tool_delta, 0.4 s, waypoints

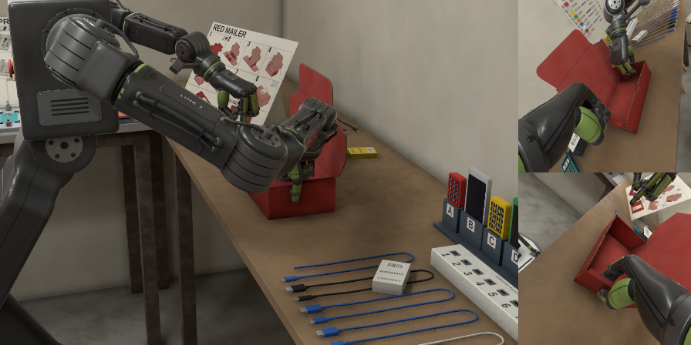R 67 625 1528, 2 100 -4, -28 4 96, 3, tips 15 37 122, 23 55 123, 4 55 123, -10 43 56, -22 42 51. L -41 533 1730, 18 98 -11, -85 21 49, 0, tips 21 -44 80, 17 -48 125, 6 -44 75, -10 -40 66, -22 -39 59. Base. Camera 1471, 0 35 94, 100 1 0

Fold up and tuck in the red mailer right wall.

R502501515507501500497t506537479i497485494m500485492r500500500l501499500 L499500501500500500500t500500500i500500500m500501500r500500500l500500500 B500500500
